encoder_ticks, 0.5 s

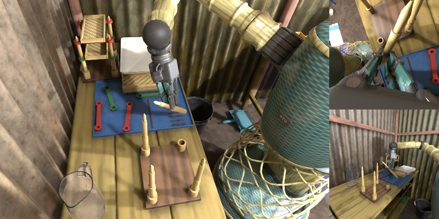R joints 124 65 65 127 122 71 17, 542 -199 197, -9 38 -92, 61 -71 -36, 14. Torso joints 431. Camera 792 303 766, -28 -61 -74, -93 38 4
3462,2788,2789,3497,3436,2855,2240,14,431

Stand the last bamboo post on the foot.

3444,2837,2837,3544,3436,2754,2052,0,431
